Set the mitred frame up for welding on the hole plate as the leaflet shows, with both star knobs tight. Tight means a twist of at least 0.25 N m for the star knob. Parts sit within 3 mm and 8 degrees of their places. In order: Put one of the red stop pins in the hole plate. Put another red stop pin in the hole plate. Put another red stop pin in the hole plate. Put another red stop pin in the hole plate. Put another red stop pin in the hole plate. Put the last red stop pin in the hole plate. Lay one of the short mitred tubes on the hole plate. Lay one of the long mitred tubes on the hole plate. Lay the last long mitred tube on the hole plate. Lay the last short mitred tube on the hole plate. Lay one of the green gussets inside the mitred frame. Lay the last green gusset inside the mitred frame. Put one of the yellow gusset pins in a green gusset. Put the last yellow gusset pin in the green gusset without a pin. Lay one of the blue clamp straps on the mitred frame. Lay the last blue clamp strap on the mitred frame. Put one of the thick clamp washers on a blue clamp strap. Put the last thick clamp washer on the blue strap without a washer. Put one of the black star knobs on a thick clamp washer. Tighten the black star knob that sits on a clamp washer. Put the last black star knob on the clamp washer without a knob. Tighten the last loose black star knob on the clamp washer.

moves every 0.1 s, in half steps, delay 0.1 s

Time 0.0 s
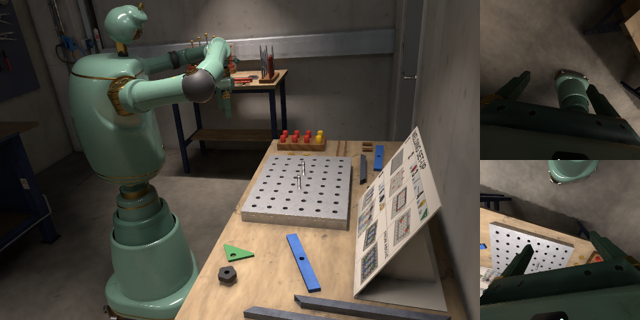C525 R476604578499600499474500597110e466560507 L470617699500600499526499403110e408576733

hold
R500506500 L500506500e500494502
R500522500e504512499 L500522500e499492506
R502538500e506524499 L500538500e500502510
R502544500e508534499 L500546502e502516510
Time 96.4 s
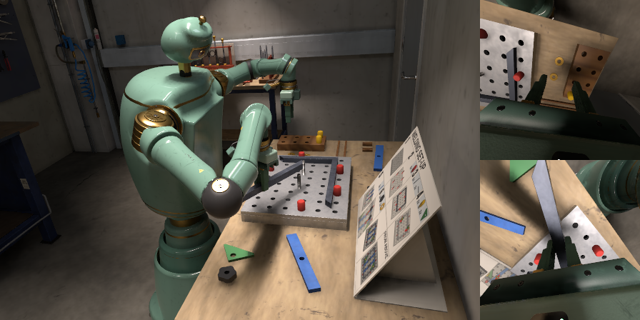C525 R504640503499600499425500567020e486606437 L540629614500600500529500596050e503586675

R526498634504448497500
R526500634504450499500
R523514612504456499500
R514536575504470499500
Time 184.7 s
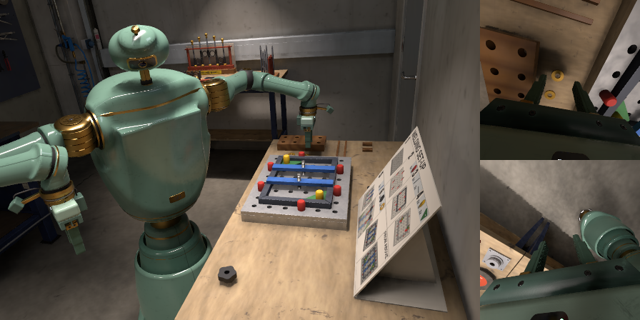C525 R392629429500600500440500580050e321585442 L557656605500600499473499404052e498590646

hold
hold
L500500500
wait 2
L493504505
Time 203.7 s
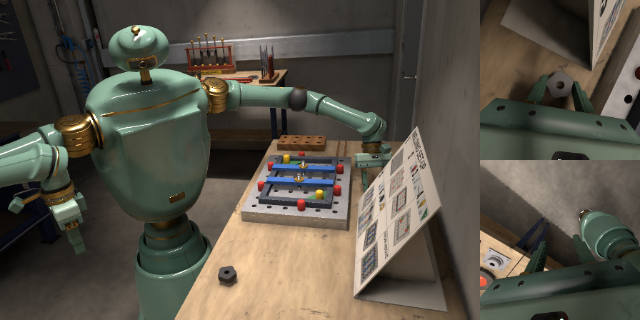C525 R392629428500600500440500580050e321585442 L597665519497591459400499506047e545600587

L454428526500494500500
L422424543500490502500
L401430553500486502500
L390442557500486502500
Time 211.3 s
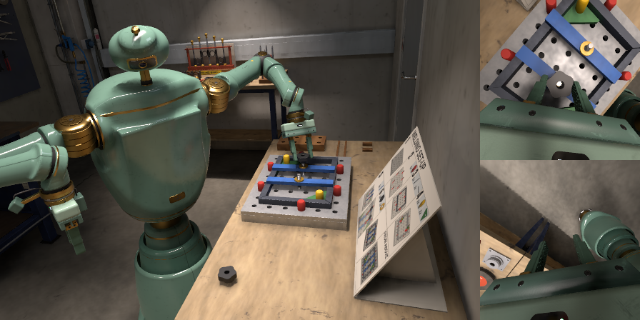C525 R391629428500600500440500580050e321585442 L543643547508591460402500480047e516573635

L500506500
L500506500
L500506502
L500506502
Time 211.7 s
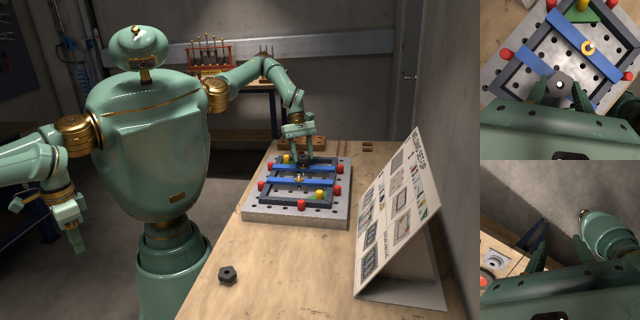C525 R391629429500600500440500580050e321585442 L543644547508591460402500480047e516574635

L500506500
L500508500
hold
L500508500500500502500
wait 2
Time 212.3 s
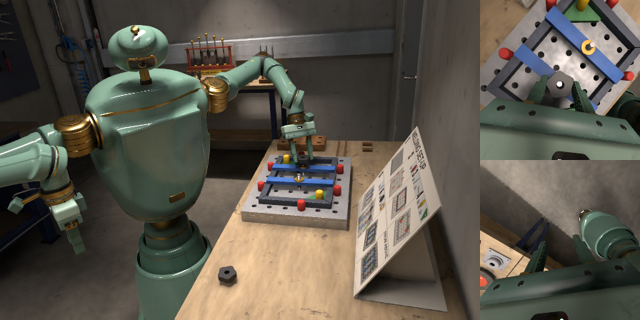C525 R391629429500600500440500580050e321585442 L543644547508591460402500480047e517574635

L500506500
L500506500502502502500
L502500500500500500500
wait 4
L502500500500540500500
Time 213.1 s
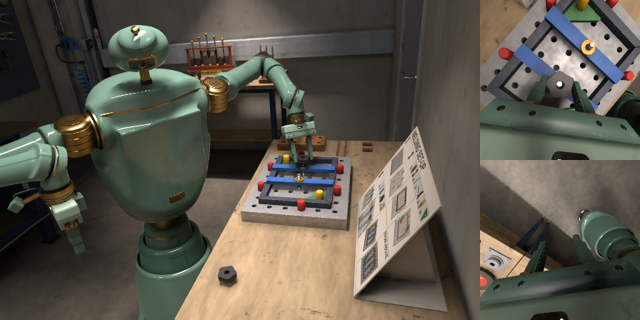C525 R391629429500600500440500580050e321585442 L543644547508591460402500480047e517574635

L502500502500580500500
L504500501500594500500
L506500501498592500500e538530471
L506500501498576498500
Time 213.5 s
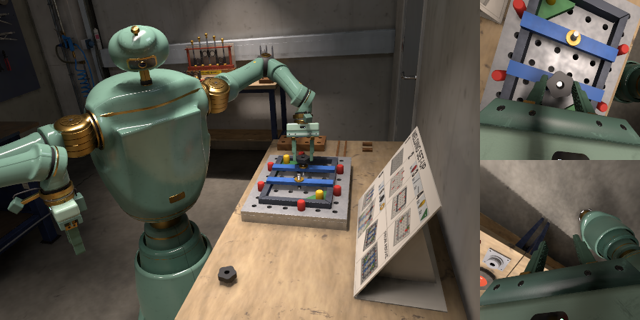C525 R391629428500600500440500580050e321585442 L543644547489591461404499526047e520576632

L508500499498554498500
L508500501500528498500
L510500500500510498500
hold
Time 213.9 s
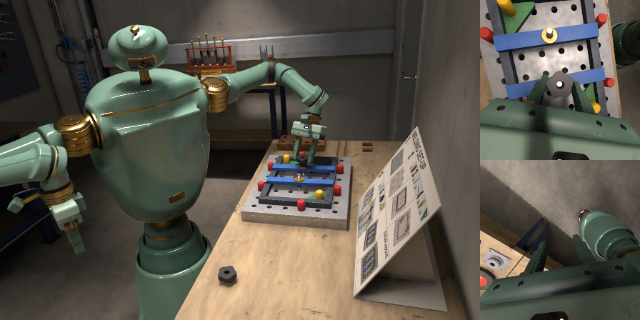C525 R391629429500600500440500580050e321585442 L542644547473591469423499564047e526580627

hold
L502500500500500500500
hold
hold
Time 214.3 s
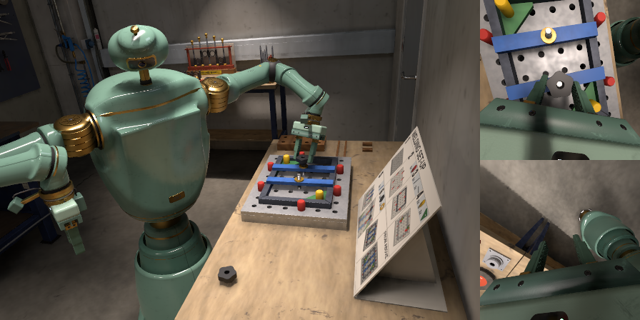C525 R391629429500600500440500580050e321585442 L542644547472591469424499565047e526580627

hold
L500500500
hold
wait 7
L500500500500500500514
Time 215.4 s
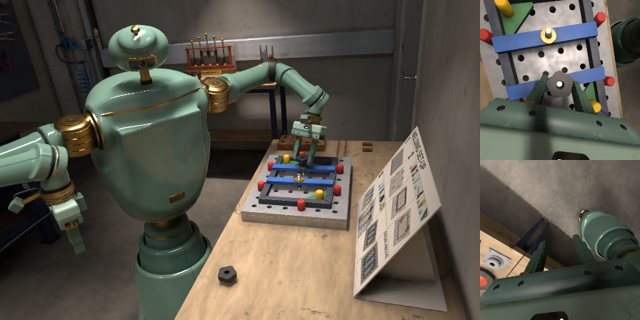C525 R391629429500600500440500580050e321585442 L542644547473591469424499565047e526580627

L500500500500500500511
hold
hold
L502500500503476495500
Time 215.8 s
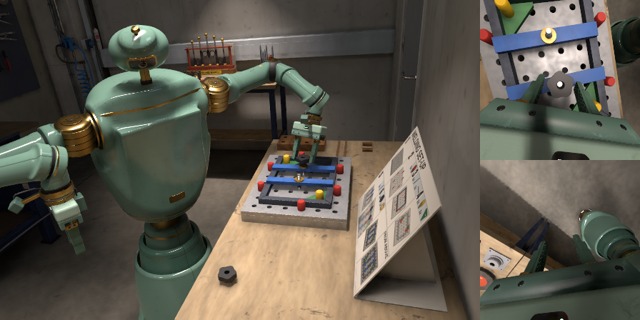C525 R391629428500600500440500580050e321585442 L542644547473591469424499565058e526580627

L510500498514430489500
L512500500523398490500
L508498501525392494500
L504498501526390500500
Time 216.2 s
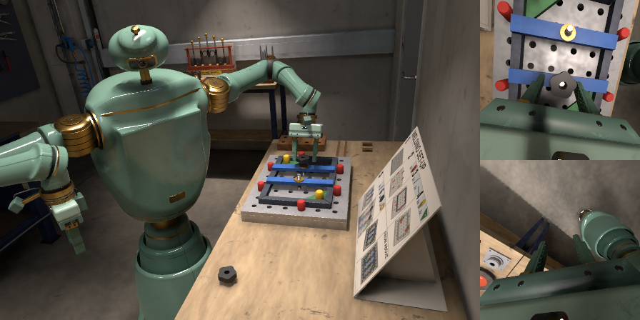C525 R391629429500600500440500580050e321585442 L544645547491595470404499526058e524577629

L502500502527388506500
L499500504528384510500
L494498503525382516500
L492498503519382517500
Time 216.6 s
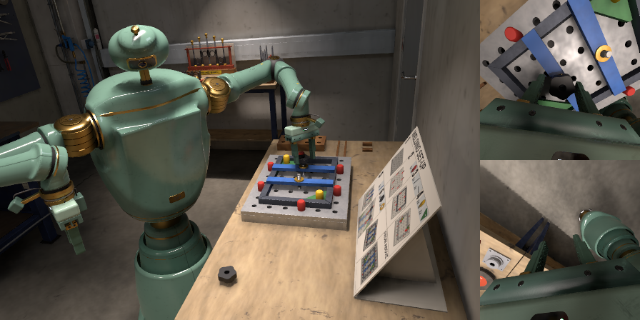C525 R391629428500600500440500580050e321585442 L544645548505600492422499437058e531579622

L494500503510382513500
L496500501503384504500
L498498500500382500500
L500498500500390500500
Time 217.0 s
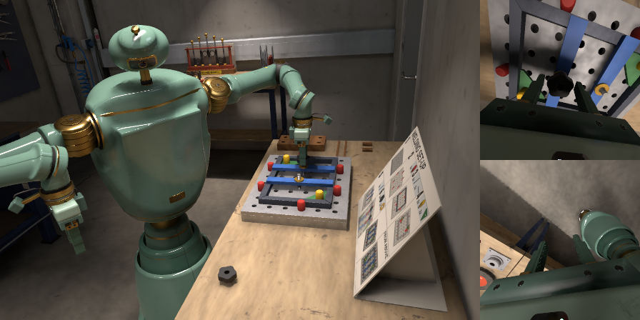C525 R392629428500600500440500580050e321585442 L543644548500600500488500401058e533581619

L500500500500412500500
L500500500500438500480
L498500502500470500500
L500498500500492500500
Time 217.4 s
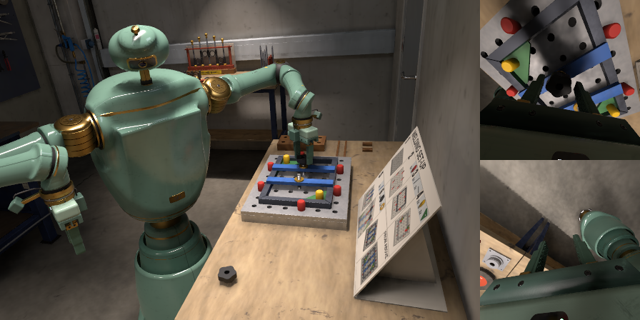C525 R392629429500600500440500580050e321585442 L543644548500600500554500416047e533581619

hold
L500498500498514500500
L500498500498558500500
L500498500500598500500
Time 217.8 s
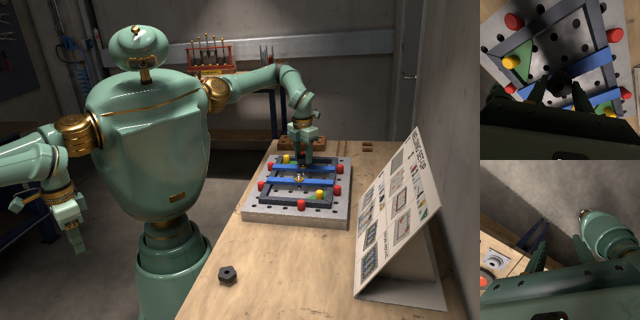C525 R391629428500600500440500580050e321585442 L543644548500600500547500412046e533581619

L500498500498612500500
L500498500498616500500
L500498500498618500500
L500498500498616500500
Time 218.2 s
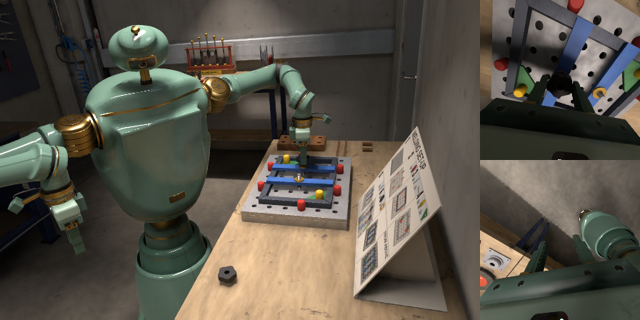C525 R391629428500600500440500580050e321585442 L543645548500600500465500406046e533581619

L500498502498616500500
L500498502498616500500
L500498502498616500500e499506504
L500498502498616500500
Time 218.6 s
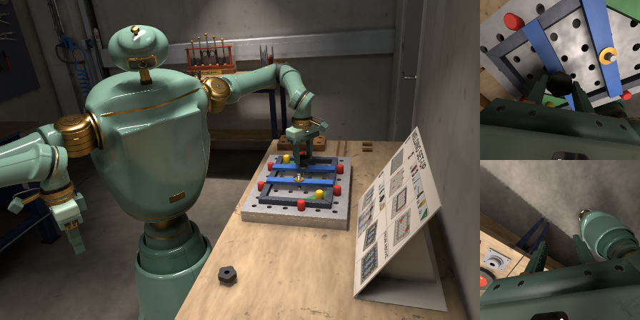C525 R391629428500600500440500580050e321585442 L543645548500600500406500466046e533581619

L500498502500616500500
L503498504500618500500
L503498504500616500500
L503498504500616500500
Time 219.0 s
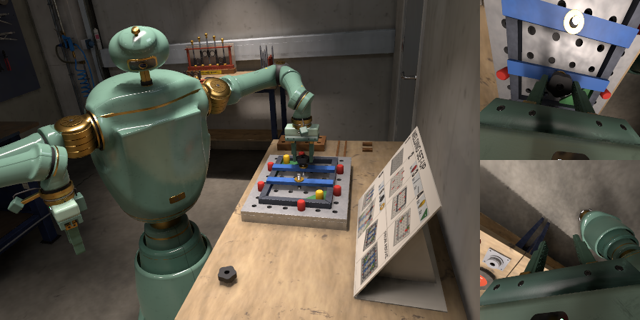C525 R391629428500600500440500580050e321586442 L543645548500600500408500539046e533582619

L505498503500616500500
L504498501500618500500
L504498501500616500500
L504498501500616500500
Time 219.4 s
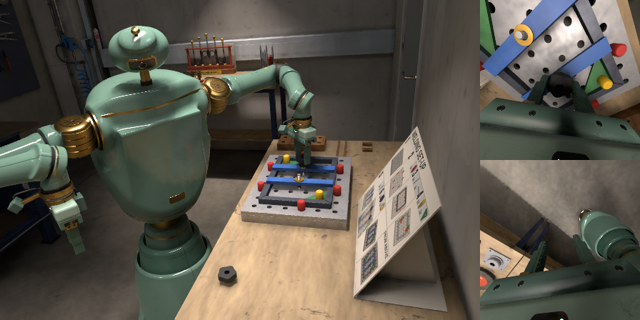C525 R391629428500600500440500580050e321586442 L542645548500600500471500596046e533582619

L504498501500616500500
L504498501500616500500
L504498499498616500500
L504498499498610500500
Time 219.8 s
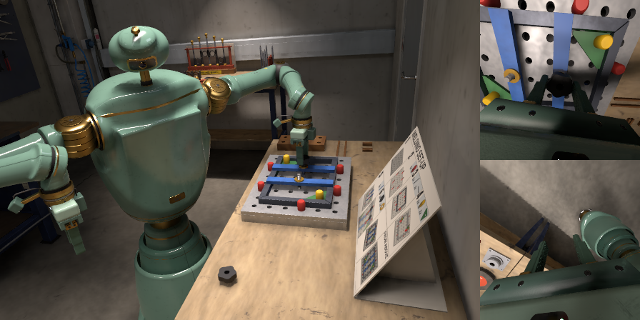C525 R391629429500600500440500580050e321586442 L543645548500600500554500584046e533582619

L504498499498588500500
L504498499498560500500
L504498497498530500500
hold
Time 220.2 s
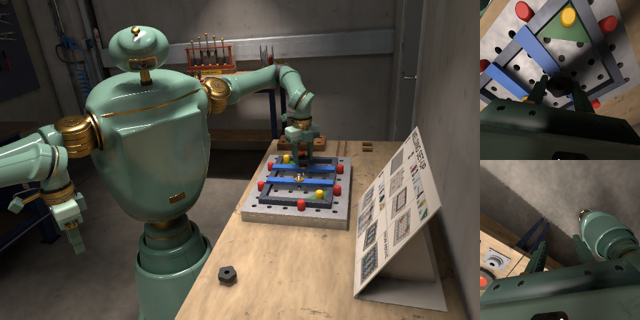C525 R391629429500600500440500580050e321586442 L543645548500600500595500531046e533582619

hold
L500500500500500500500
hold
hold
hold
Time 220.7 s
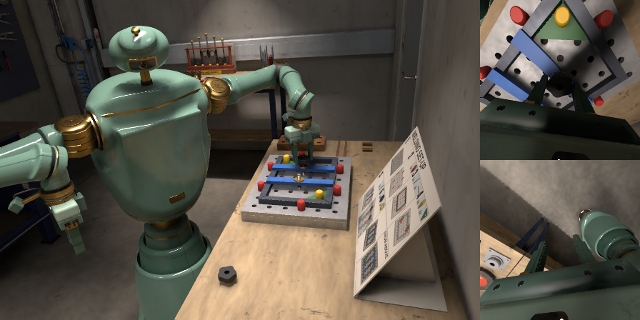C525 R391629429500600500440500580050e321586442 L543645548500600500596500529046e533582619

hold
L500500500500500500515
L500500500500500500512
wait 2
L500498500498474500500
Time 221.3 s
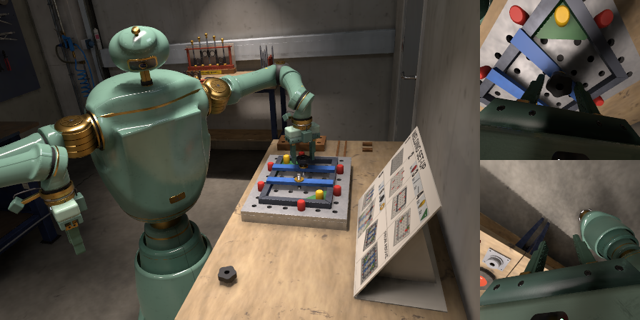C525 R392629428500600500440500580050e321586442 L543645548500600500596500529058e533582619

L502498500498428500500
L502498500500396500500
L500498500502388500500
L500500500502386500500
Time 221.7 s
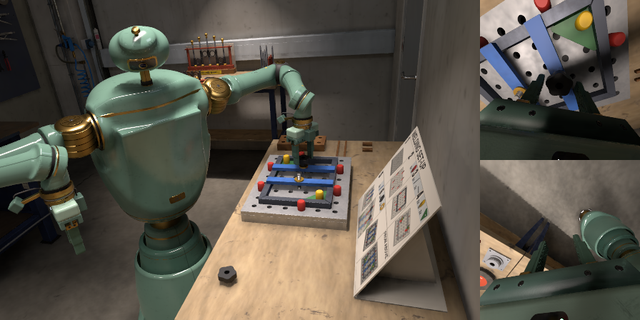C525 R391629429500600500440500580050e321586442 L543645548500600500573500568058e533581619

L500500500500386500500
L498500500500386500500
L498498500500386500500
L498498500500386500500
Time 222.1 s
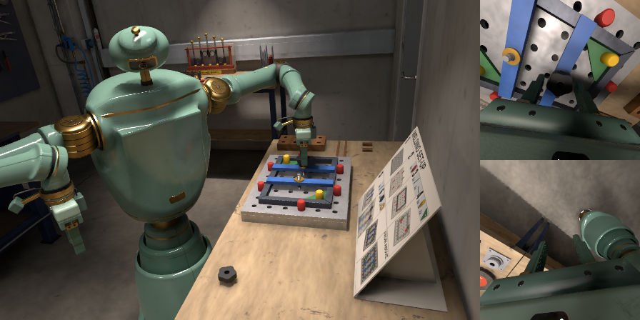C525 R391629428500600500440500580050e321586442 L543645548500600500497500600058e533581619

L500500502500388500500
L500500502500388500500
L500500500502386500500
L498498500502386502500
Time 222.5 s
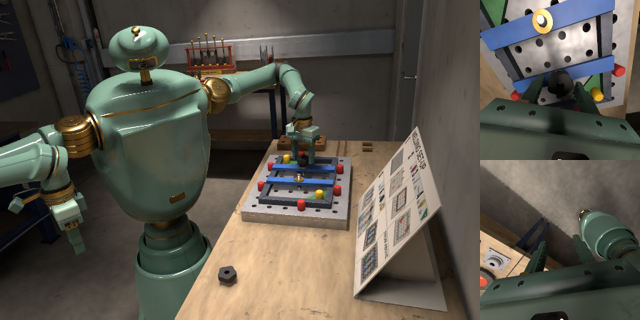C525 R391629429500600500440500580050e321586442 L543645548500600499417501555058e533580619

L498500500500386502500e500504502
L500500500500386500500
L500498500500386500500
L500500500500386500500
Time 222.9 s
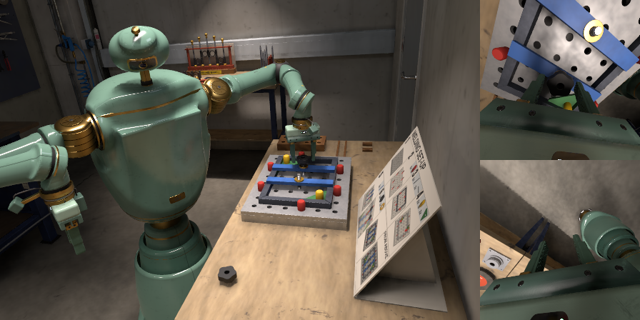C525 R391629429500600500440500580050e321586442 L543645548500600500401500484058e533580619

L500498500500386500500
L498498502500388500500
L500500502500386500500
L500500500500398500500
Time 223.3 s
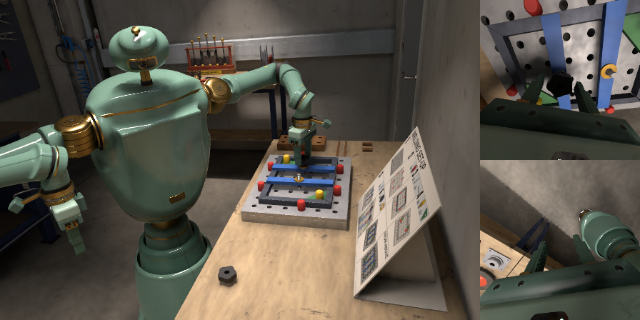C525 R392629428500600500440500580050e321586442 L543645548500600500446500416058e533579619

L500498500500422500500
L498500500500450502479
L498500500500478500500
L500498500500494500500
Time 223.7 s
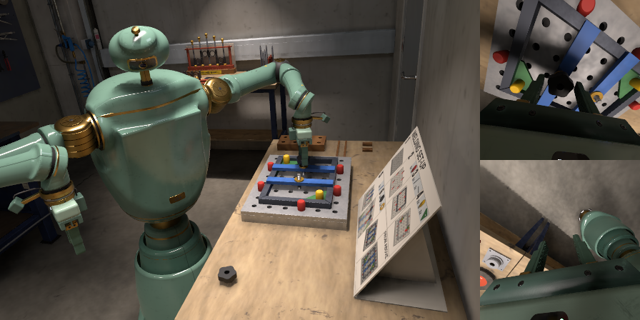C525 R391629428500600500440500580050e321586442 L543645548500600500505500400047e533579619

hold
L500498500500526500500
L500498500500572500500
L500498502498606500500
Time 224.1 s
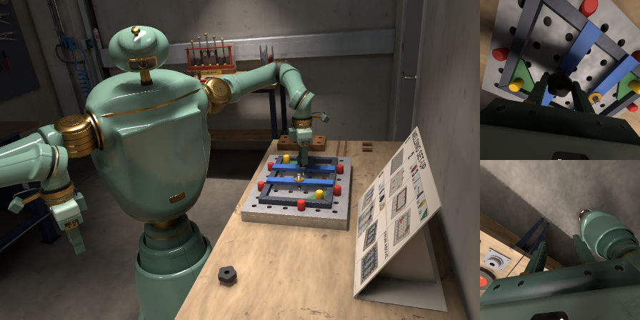C525 R391629428500600500440500580050e321586442 L543645548500600500499500400046e533579619

L500498502498616500500e498506502
L500498502498616500500
L500498502498618500500
L500498502498618500500
